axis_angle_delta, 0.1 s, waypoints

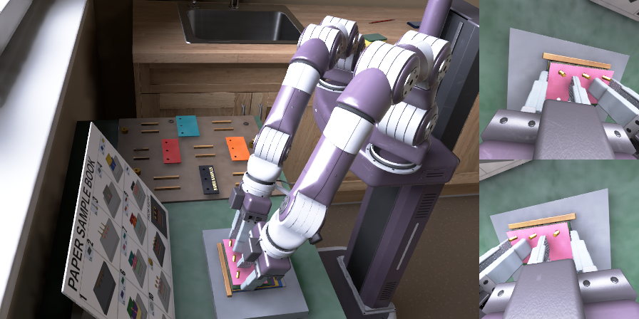R 444 301 860, 28 24 -93, 0 -97 -25, 37. L 442 390 858, 28 -24 -93, 0 -97 25, 37. Base. Camera 623 941 1555, -20 -79 -59, -98 19 8

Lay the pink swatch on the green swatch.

right position: -0.1 -0.5 1.0; rotation: 0.81 0.29 0.51 1.0; gripper: 3.7
left position: 0.1 0.5 1.0; rotation: -0.96 0.20 -0.21 0.7; gripper: 3.7
base: 0.1 0.0 0.0
